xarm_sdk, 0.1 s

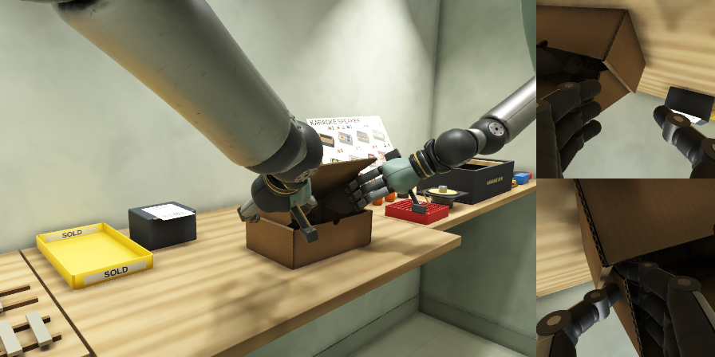R 538 -96 103, 73 42 -54, -31 91 28, 0, tips 0 -14 143, 23 3 145, 0 3 146, -23 3 146. L 486 179 135, 72 -43 -54, 32 90 -30, 51, tips 0 37 144, 23 -32 146, 0 -32 146, -23 -32 146. Base. Camera -64 597 321, 79 -58 -19, -59 -81 0
right.set_servo_cartesian([538.5, -95.8, 103.4, 152.5, 52.5, 176.4])
right.set_gripper_position(0)
right.move_thumb(0.0, -13.7, 143.4)
right.move_index(23.0, 2.7, 144.7)
right.move_middle(0.0, 2.7, 146.0)
right.move_ring(-23.0, 3.1, 145.6)
left.set_servo_cartesian([485.6, 178.7, 134.8, -151.2, 51.9, -176.0])
left.set_gripper_position(347)
left.move_thumb(0.0, 37.1, 144.4)
left.move_index(23.0, -32.0, 146.4)
left.move_middle(0.0, -32.0, 146.4)
left.move_ring(-23.0, -31.8, 146.3)
base.move(0.0, 0.0, 0.0)

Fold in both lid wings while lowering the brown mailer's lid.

right.set_servo_cartesian([538.7, -95.5, 102.5, 152.3, 52.2, 176.3])
right.move_thumb(0.0, -6.3, 141.0)
right.move_index(23.0, -1.1, 142.4)
right.move_middle(0.0, -5.1, 142.2)
right.move_ring(-23.0, -2.7, 142.8)
left.set_servo_cartesian([515.4, 188.9, 137.3, -136.3, 45.9, -175.3])
left.set_gripper_position(497)
left.move_thumb(0.0, 50.1, 144.4)
left.move_index(23.0, -44.0, 146.4)
left.move_middle(0.0, -44.0, 146.4)
left.move_ring(-23.0, -43.8, 146.3)
base.move(0.1, -0.1, 0.0)
